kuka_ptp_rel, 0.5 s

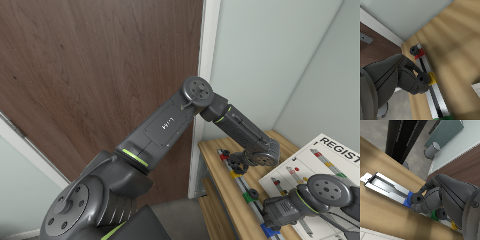R joints 96 30 -111 101 119 -65 -80, 419 -60 56, 14 -13 -98, -74 64 -19, 18, tips 12 18 105, 12 60 106, 5 37 62, -8 33 56, -18 33 50. L joints 110 15 -130 94 92 -75 143, 526 106 56, -6 -18 -98, -35 -92 19, 18, tips 13 -18 105, 12 -60 106, 5 -37 62, -8 -33 56, -18 -33 50. Torso joints 680. Base. Camera 117 62 548, 57 59 -57, 71 -70 0

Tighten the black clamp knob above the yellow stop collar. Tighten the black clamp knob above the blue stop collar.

R: PTP_REL {A1 2.98, A2 3.84, A3 -3.57, A4 5.84, A5 -4.71, A6 12.14, A7 24.54}
R: GRIP(0.1)
R: SET_thumb({thumb_x 4.0, thumb_y 27.1, thumb_z -13.5})
R: SET_index({index_x 5.0, index_y -29.6, index_z -14.1})
R: SET_middle({middle_x 0.2, middle_y -0.1, middle_z -3.6})
R: SET_ring({ring_x -0.2, ring_y 0.0, ring_z -3.2})
R: SET_little({little_x -0.5, little_y -0.1, little_z -1.4})
L: PTP_REL {A1 2.36, A2 3.38, A3 -1.86, A4 6.37, A5 -9.14, A6 8.53, A7 -16.38}
L: GRIP(0.7)
L: SET_thumb({thumb_x 2.6, thumb_y -28.6, thumb_z -13.0})
L: SET_index({index_x 5.0, index_y 27.9, index_z -14.5})
L: SET_middle({middle_x 0.1, middle_y -0.6, middle_z -5.0})
L: SET_ring({ring_x 0.0, ring_y 0.0, ring_z -3.1})
L: SET_little({little_x 0.7, little_y -0.1, little_z -3.0})
SET_torso({t1 -0.9})
